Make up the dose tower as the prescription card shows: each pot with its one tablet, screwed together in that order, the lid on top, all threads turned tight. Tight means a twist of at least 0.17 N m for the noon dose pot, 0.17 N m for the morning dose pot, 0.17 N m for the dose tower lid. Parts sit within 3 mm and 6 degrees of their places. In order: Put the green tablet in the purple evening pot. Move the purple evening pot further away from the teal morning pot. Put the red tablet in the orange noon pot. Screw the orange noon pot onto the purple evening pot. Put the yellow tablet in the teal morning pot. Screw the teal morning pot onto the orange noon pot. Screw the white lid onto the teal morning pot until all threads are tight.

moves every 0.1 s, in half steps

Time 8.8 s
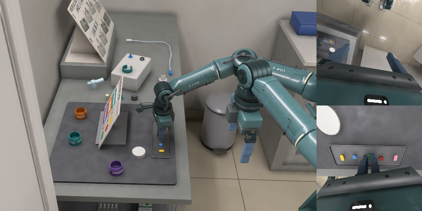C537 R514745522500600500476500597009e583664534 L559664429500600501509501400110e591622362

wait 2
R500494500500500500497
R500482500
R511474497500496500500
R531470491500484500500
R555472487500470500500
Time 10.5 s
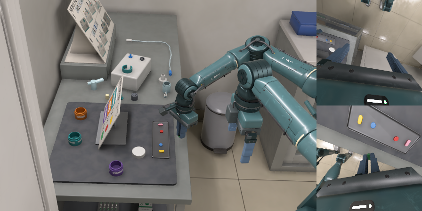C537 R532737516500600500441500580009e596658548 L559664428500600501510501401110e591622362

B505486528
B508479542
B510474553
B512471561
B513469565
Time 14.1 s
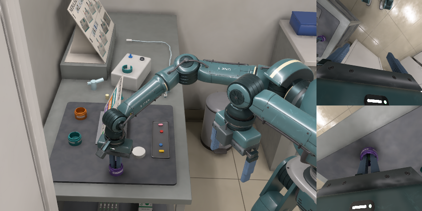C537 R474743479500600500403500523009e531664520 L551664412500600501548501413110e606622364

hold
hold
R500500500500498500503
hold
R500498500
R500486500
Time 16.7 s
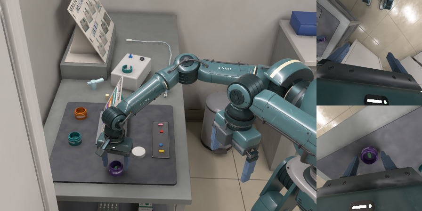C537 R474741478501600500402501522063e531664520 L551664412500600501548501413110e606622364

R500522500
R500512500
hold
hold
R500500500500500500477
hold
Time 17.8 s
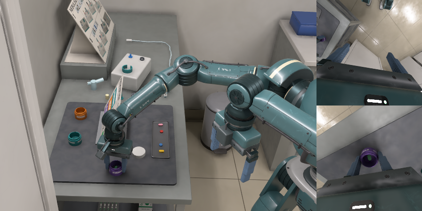C537 R474744478501600500402501522049e531664520 L551664412500600501548501413110e607622364

R528472497500488500500
R557476496500478500500
R586486495500464500500
R601498493500454500500
R587508491500458500500
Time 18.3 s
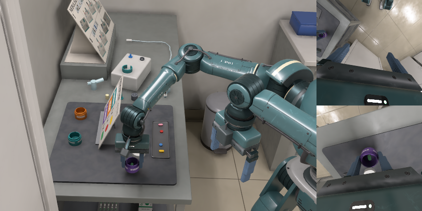C537 R488738477500600500400500501049e535659532 L551664412500600501548501413110e607622364

R560516493500468498500
R532524496
R510528501498496500500
R500522500
R498514500500500500500
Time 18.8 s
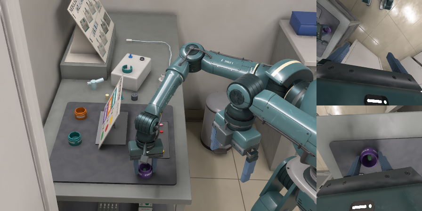C537 R499744476500600499402500482049e537661535 L551664412500600501548501413110e607622364

hold
hold
hold
R500506500500500500511
hold
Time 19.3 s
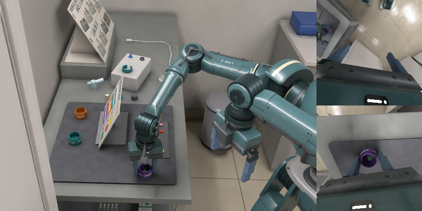C537 R499745476501600500402501481056e536661535 L551664412500600501548501413110e607622364

hold
hold
R500484500500498500500
R500458500500492500500
R505448522500486500500e517474529
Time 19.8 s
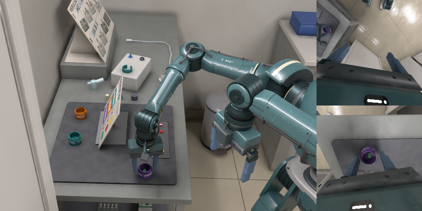C537 R499739476501600500403500477060e537660535 L551664412500600501548501413110e607622364

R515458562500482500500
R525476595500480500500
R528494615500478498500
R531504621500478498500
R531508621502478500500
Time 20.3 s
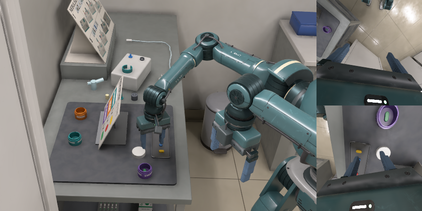C537 R506735501501600499408500460060e552661556 L551664412500600501548501413110e607622364

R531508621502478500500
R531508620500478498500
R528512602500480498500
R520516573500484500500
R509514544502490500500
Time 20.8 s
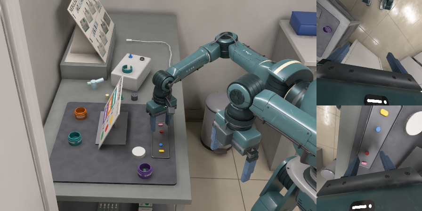C537 R513738530501600499417500444060e573666570 L551664412500600501548501413110e607622364

R504508517
hold
hold
hold
R498498485500490500465
R497496470500480500500
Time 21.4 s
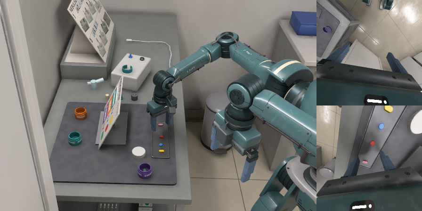C537 R514739532500600500419500442059e574666571 L551664412500600501548501413110e607622364

R497496464500476500500
R498498468498478500500
R501498482
R501500494500496500500
R500500498
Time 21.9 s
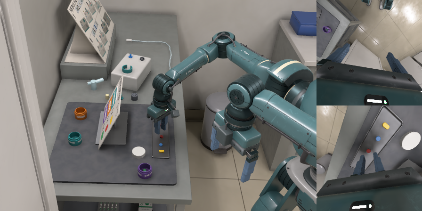C537 R513738524501600500430500429025e570665569 L551664412500600501548501413110e607622364

hold
hold
R503506497
R506514493
R505520495
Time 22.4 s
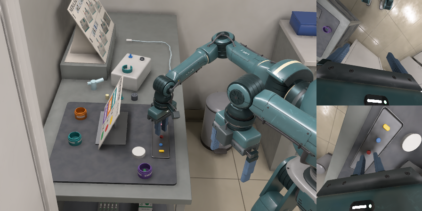C537 R514739524501600500430500429025e570665569 L551664412500600501548501413110e607622364

R505522497
R502522499
R500520500
R500512502
R500504500
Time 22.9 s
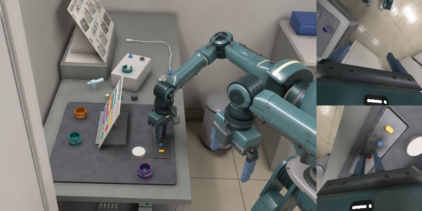C537 R514745523501600500430500429025e569665568 L551664412500600501548501413110e607622364

hold
hold
R500500500500500500485
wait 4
R500500500500500500496
R500494500500500500505
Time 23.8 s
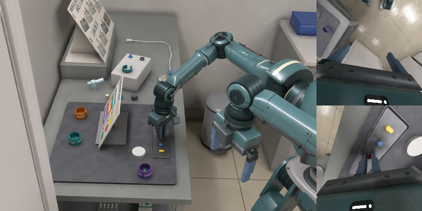C537 R515745523500600500430500429013e569665568 L551664412500600501548501413110e607622364

R500482500
R511468497500494500500
R529452493500484500500
R553440487500470498500
R573432482500454498500
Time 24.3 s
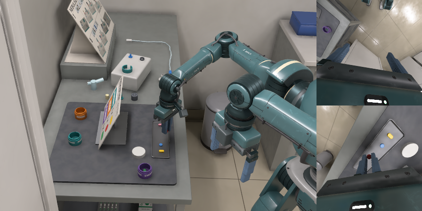C537 R521735521501600500439500421013e575666571 L551664412500600501548501413110e607622364

R575440482500452500500e549514517
R559458486500462500500e538516512
R537478491500476498500
R516492496
hold
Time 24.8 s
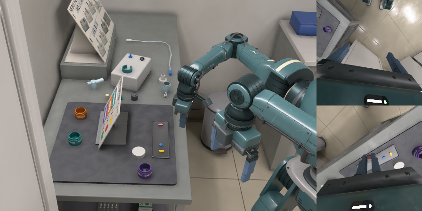C537 R534725518501600500465500406013e583669574 L551664412500600501548501413110e606622364

hold
hold
B499498501
B498494504
B497489507
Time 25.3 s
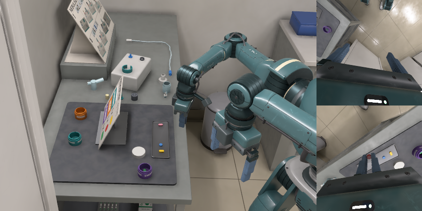C537 R533724519501600500465501406013e582668575 L551664412500600501549501413110e607622365

B497484509
B496480511
B494476513
B493473515
B493470517
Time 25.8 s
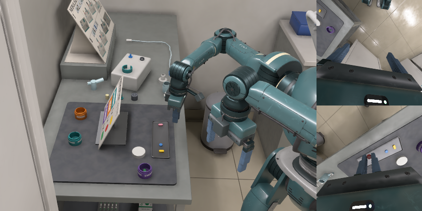C537 R527724526501600500470501405013e574668583 L549664420499600501553501415110e608622374

B493467519
B492465520
B492464521
B492463522
R500500500500498500500 B492463522
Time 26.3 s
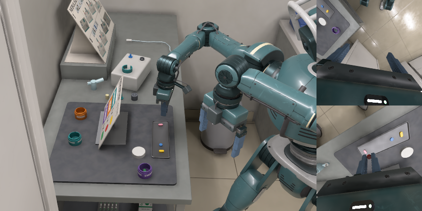C537 R516725534501600500477501403013e558668596 L547664431499600501559501419110e608621390

B492463521
B492464520
B492465520
B492467519
B493470518
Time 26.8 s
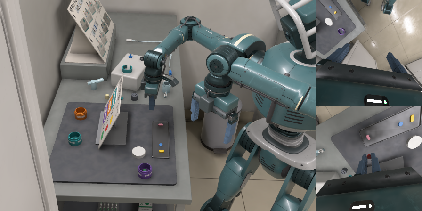C537 R503725544501600500486500401013e541668608 L542664444499600501566501425110e607621407

B494473516
B495476514
B495480511
B496485509
B497489506
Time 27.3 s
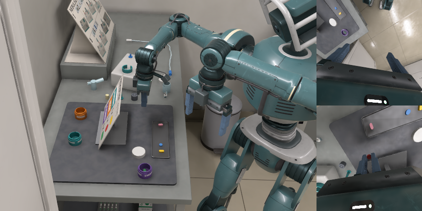C537 R496725549501600500490500400013e530668615 L540664450499600501569501428110e606621417

B498493504
hold
hold
hold
hold
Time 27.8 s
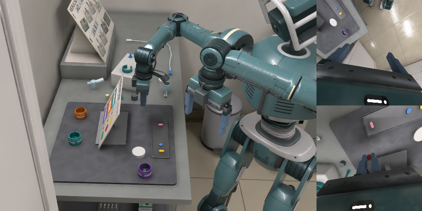C537 R496725549501600500491501400013e529668616 L540664450499600501570501428110e606621419

hold
R500476500
R498448500500498500500
R492420500500496500500
R479400501500496500500
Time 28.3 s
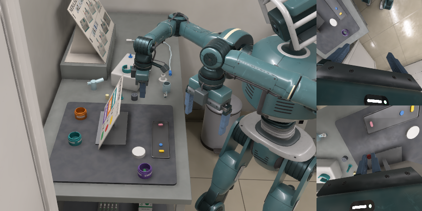C537 R494711549500600500493500400013e528668615 L540664451499600501570501428110e606621419

R458396504500496500500
R437408504500496498500
R412442504500496498500
R391480505500496500500
R385516506501496502500
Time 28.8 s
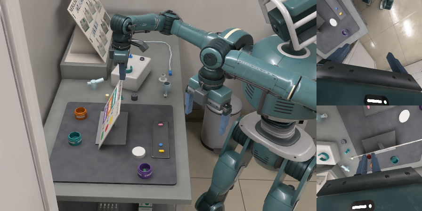C537 R475695550502600500496500400013e517663607 L540664451499600501570501428110e606621419

R387544506501494502500
R393564506
R399574507500496502500
R403582506500496502500
R410586506501496502500e462492445 Le500500500
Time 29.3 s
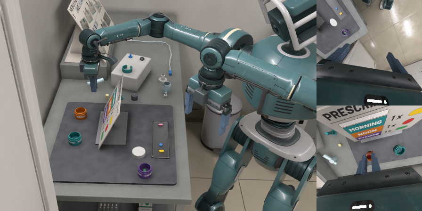C537 R445714551502600500501500400013e507660595 L540664451499600501570501428110e606621419

R418590506501494502500
R424588505
R445578506501496502500
R464556505
R483530504
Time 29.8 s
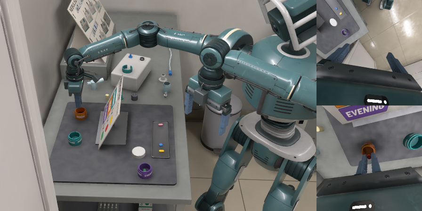C537 R430732552501600500504500400013e498662579 L540664451499600501570501428110e606621419

R496512501500500502500
hold
R500500502
hold
R500500500
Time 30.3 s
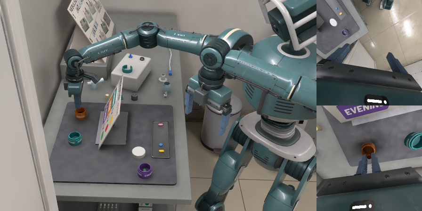C537 R430733553501600500504500400013e498663579 L540664451499600501570501428110e606621419

R503506503
R507514506
R505520505
R504522501
R502518499
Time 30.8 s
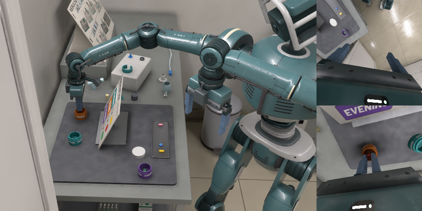C537 R431737554501600500504500400013e498664580 L540664451499600501570501428110e606621419

R500512498
R500506500
hold
hold
R500500500500500500523
hold
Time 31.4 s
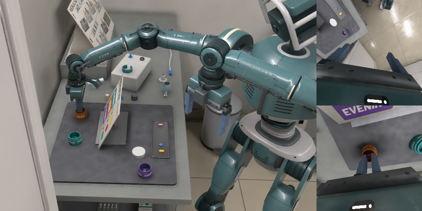C537 R431738553500600500504500400013e498665579 L540664451499600501570501428110e606621419

hold
hold
hold
hold
R500498500
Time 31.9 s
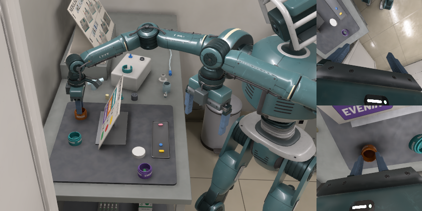C537 R431738553500600500504500400036e498665579 L540664451499600501570501428110e606621419

R500492500
R500486502
R494480500500500502500
R490480498
R492486498
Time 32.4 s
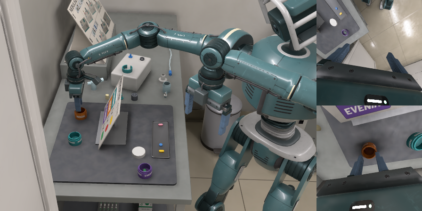C537 R430734553500600500504500400036e498664580 L540664451499600501570501428110e606621419

hold
hold
hold
R500502500502500500464
hold
R500500500500500500500
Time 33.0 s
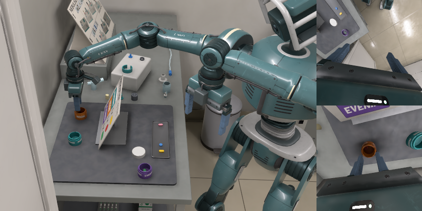C537 R429734553499600500504500400036e498663579 L540664451499600501570501428110e606621419

hold
hold
hold
hold
hold
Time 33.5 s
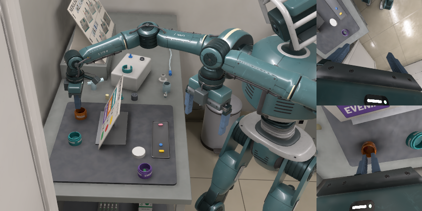C537 R429734553500600500504500400008e498663579 L540664451499600501570501428110e606621419

hold
hold
R504502501500526500500
R509506504500572500500
R511508505500594500500
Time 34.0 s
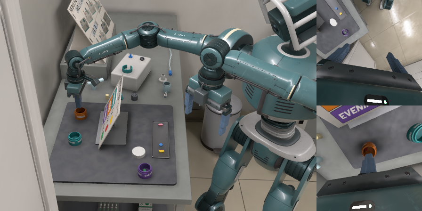C537 R430734554500600500479500402000e499664580 L540664451499600501570501428110e606621419

R510510502500584498500
R508512502500564498500
R504514501500542500500
R502518500498522500500
R502526500
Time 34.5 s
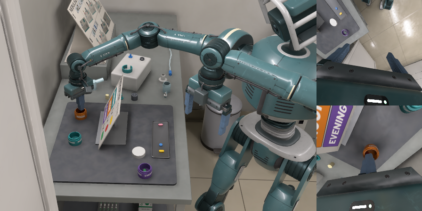C537 R432738554501600500433501426000e499665581 L540664451499600501570501428110e606621419

R500526500e498500493
R500520500
R500510500
R500506500
R497504497
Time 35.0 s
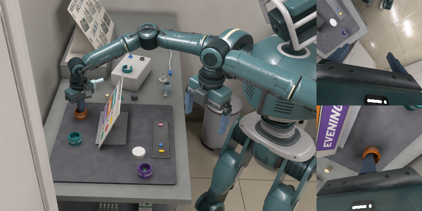C537 R432742554501600500433501426000e498665580 L540664451499600501570501428110e606621419

R493504494
R492504492
R490504491
R492502492
R497498495
